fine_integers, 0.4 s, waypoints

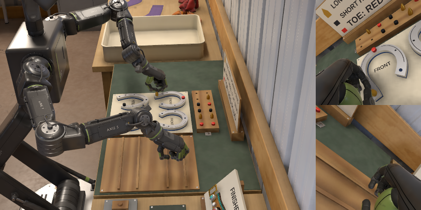R 526 -392 49, 1 -1 -100, 100 0 1, 13, tips 18 27 106, 18 67 108, 6 44 74, -10 40 66, -21 39 59. L 479 110 30, 0 -2 -100, -99 -13 0, 0, tips 18 -40 103, 20 -51 107, 6 -44 71, -10 -40 63, -22 -40 57. Base. Camera 483 -1626 1076, 0 84 -54, 100 -2 -4
52643,-39189,4874,22164,22068,3,1307,1765,2713,10632,1775,6670,10817,647,4370,7383,-1011,4013,6599,-2116,3921,5938,47866,11018,2968,23534,-20634,203,0,1756,-4017,10300,1960,-5148,10685,600,-4358,7111,-986,-4030,6304,-2163,-3983,5688,0,0,0

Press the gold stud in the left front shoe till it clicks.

52807,-39186,4830,22170,22072,-22,1252,1761,2722,10624,1776,6605,10822,648,4336,7355,-1014,4011,6595,-2087,3895,5950,47733,11228,2767,23533,-20632,-21,33,1764,-4387,10414,2036,-4596,10467,592,-4354,7096,-991,-4033,6300,-2136,-3995,5687,5,-11,2
